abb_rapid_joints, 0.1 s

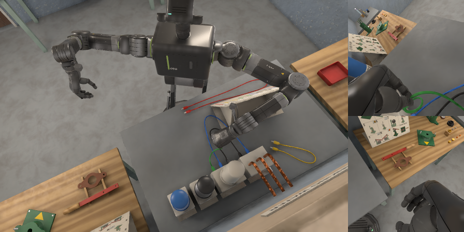R joints 130 97 -92 118 102 -105 57, 276 -409 1203, -22 42 -88, 84 -38 -39, 28, tips 15 25 124, 21 69 125, 4 68 125, -12 69 122, -28 71 110. L joints 77 70 -75 117 99 -64 -21, 384 231 1047, -3 7 -100, -41 91 8, 0, tips 14 -41 126, 16 -55 127, 6 -45 63, -10 -43 56, -22 -41 51. Torso joints 369. Base. Camera 740 132 2089, -40 -13 -91, -17 98 -6
T_ROB_R: MoveAbsJ [129.6,97.5,-92.0,118.0,102.2,-104.6,57.3], vmax, fine, tool0;
T_ROB_R: g_MoveTo 28.0;
T_ROB_R: Set_thumb [14.6,25.3,124.4];
T_ROB_R: Set_index [20.8,68.5,125.2];
T_ROB_R: Set_middle [3.7,68.0,125.3];
T_ROB_R: Set_ring [-12.5,69.1,121.7];
T_ROB_R: Set_little [-28.0,70.9,109.5];
T_ROB_L: MoveAbsJ [77.4,70.1,-75.0,117.4,98.6,-63.7,-21.0], vmax, fine, tool0;
T_ROB_L: g_MoveTo 0.0;
T_ROB_L: Set_thumb [14.2,-40.5,125.8];
T_ROB_L: Set_index [16.1,-55.2,126.6];
T_ROB_L: Set_middle [6.2,-44.8,62.8];
T_ROB_L: Set_ring [-10.4,-42.7,55.9];
T_ROB_L: Set_little [-21.9,-41.5,50.7];
Set_torso [368.6];
Set_base [0.0,0.0,0.0];

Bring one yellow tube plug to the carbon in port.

T_ROB_R: g_MoveTo 28.2;
T_ROB_R: Set_thumb [14.6,25.4,124.4];
T_ROB_R: Set_index [20.8,68.9,125.2];
T_ROB_R: Set_middle [3.7,68.0,125.4];
T_ROB_R: Set_ring [-12.4,69.2,121.6];
T_ROB_R: Set_little [-28.0,71.1,109.5];
T_ROB_L: MoveAbsJ [77.9,67.5,-75.3,119.9,92.0,-61.6,-8.2], vmax, fine, tool0;
T_ROB_L: Set_thumb [20.9,-89.4,97.2];
T_ROB_L: Set_index [26.6,-7.7,94.3];
T_ROB_L: Set_middle [6.2,-44.6,62.5];
T_ROB_L: Set_ring [-10.6,-42.9,55.8];
T_ROB_L: Set_little [-21.4,-41.1,51.2];
Set_base [0.2,0.0,0.0];
